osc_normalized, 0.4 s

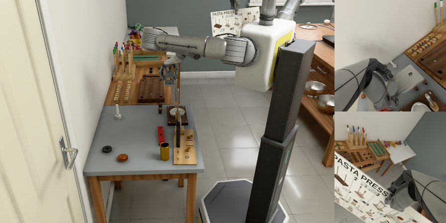R 501 -624 561, -21 10 -97, 88 -41 -23, 0, tips 17 44 133, 26 56 136, 6 56 135, -11 46 60. L 578 42 283, 0 0 -100, -77 -64 -1, 53, tips 13 -16 134, 26 -85 135, 7 -85 135, -11 -47 60. Base. Camera -417 1334 1007, 53 -68 -51, -79 -61 0

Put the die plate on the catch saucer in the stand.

[0.000, 0.000, 0.000, 0.000, 0.000, 0.000, 1.00, 0.000, 0.000, 0.000, 0.000, 0.000, 0.000, 0.000, 0.000, 0.000, 0.000, 0.000, 0.000, -0.190, -0.159, -0.087, 0.005, 0.000, 0.006, 0.27, 0.000, 0.000, 0.000, 0.000, 0.000, 0.000, 0.000, 0.000, 0.000, 0.000, 0.000, 0.000, 0.000, 0.000, 0.000]
